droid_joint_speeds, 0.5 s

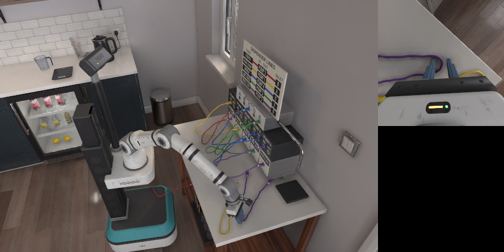R joints 45 51 65 5 45 -13, 606 -528 799, 28 -20 -94, -58 -82 0, 28. Torso joints 347. Base. Camera 334 -1244 1997, 6 78 -63, 99 -12 -6

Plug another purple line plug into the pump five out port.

[0.00, 0.01, -0.01, -0.01, 0.00, 0.03, 1.00, 0.000, 0.000, 0.000, 0.000]
